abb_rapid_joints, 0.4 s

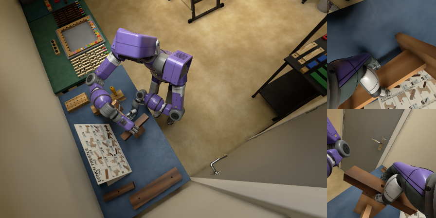R joints 87 25 -64 100 86 -64 -9, 447 82 1017, -13 18 -97, 23 96 15, 38, tips 14 20 124, 21 73 125, 4 73 125, -12 73 122. L joints 53 20 -85 120 -18 -87 -107, 411 -47 891, 97 -25 -1, 0 -1 100, 63, tips 15 -9 124, 21 -87 125, 4 -88 125, -13 -88 122. Torso joints 461. Base. Camera 585 457 2111, -29 -23 -93, -50 87 -6
T_ROB_R: MoveAbsJ [87.3,25.0,-64.1,99.8,85.9,-63.7,-8.9], vmax, fine, tool0;
T_ROB_R: g_MoveTo 38.5;
T_ROB_R: Set_thumb [14.5,19.6,124.2];
T_ROB_R: Set_index [20.6,73.1,125.1];
T_ROB_R: Set_middle [4.3,73.0,125.4];
T_ROB_R: Set_ring [-12.3,73.1,121.9];
T_ROB_L: MoveAbsJ [52.9,20.3,-85.1,120.2,-18.4,-86.7,-107.1], vmax, fine, tool0;
T_ROB_L: g_MoveTo 63.2;
T_ROB_L: Set_thumb [14.6,-9.3,124.2];
T_ROB_L: Set_index [20.6,-87.3,125.4];
T_ROB_L: Set_middle [3.6,-87.6,125.2];
T_ROB_L: Set_ring [-13.1,-87.7,121.9];
Set_torso [460.6];
Set_base [0.0,0.0,0.0];

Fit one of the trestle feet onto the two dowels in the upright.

T_ROB_R: MoveAbsJ [85.5,26.0,-64.5,100.2,85.6,-62.9,-10.5], vmax, fine, tool0;
T_ROB_R: g_MoveTo 23.6;
T_ROB_R: Set_thumb [17.0,53.6,113.2];
T_ROB_R: Set_index [20.2,53.5,120.0];
T_ROB_R: Set_middle [4.9,63.0,122.9];
T_ROB_R: Set_ring [-12.5,67.5,121.0];
T_ROB_L: MoveAbsJ [52.8,20.3,-85.2,120.3,-18.6,-86.8,-107.0], vmax, fine, tool0;
T_ROB_L: g_MoveTo 48.0;
T_ROB_L: Set_thumb [16.9,-57.2,109.3];
T_ROB_L: Set_index [20.5,-57.2,120.9];
T_ROB_L: Set_middle [4.1,-69.4,121.6];
T_ROB_L: Set_ring [-12.0,-78.7,121.4];
Set_base [0.0,0.1,0.0];
